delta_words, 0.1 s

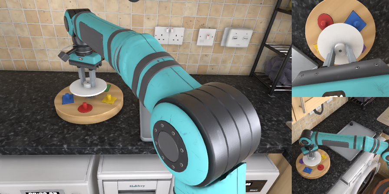R -209 374 664, 0 100 0, -94 0 34, 33. Camera 476, 3 55 84, 100 -5 0

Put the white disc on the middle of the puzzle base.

R down 6 tipaway 0 close 10
